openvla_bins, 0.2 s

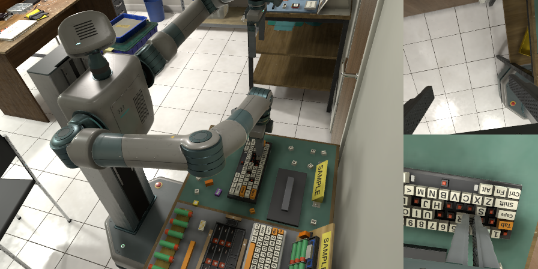R 223 64 1216, 13 70 71, 34 -70 63, 7. L 234 -374 1333, 13 70 70, -38 69 -62, 128. Base. Camera 972, -13 -70 -70

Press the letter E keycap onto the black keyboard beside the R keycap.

129 135 135 128 128 128 17 128 128 128 128 128 128 255 128 128 128
